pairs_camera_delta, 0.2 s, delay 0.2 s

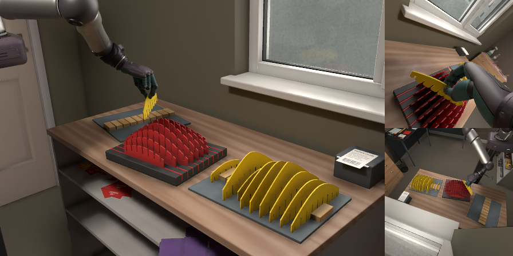R -159 -120 1463, 22 91 35, 96 -15 -22, 0, tips 15 41 124, 24 54 125, 5 54 125, -10 42 56, -22 41 51. Base. Camera 632, -4 -93 -37

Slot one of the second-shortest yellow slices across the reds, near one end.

position x=+79 y=+13 z=-91 rotation rx=+0.9 ry=+15.5 rz=+7.8 thumb thumb_x=+1 thumb_y=+12 thumb_z=-5 index index_x=-1 index_y=-6 index_z=-2 middle middle_x=+0 middle_y=-7 middle_z=-3 ring ring_x=+0 ring_y=+0 ring_z=+1 little little_x=+0 little_y=+0 little_z=+0 | base forward=+0 left=+0 turn_left=+0.0
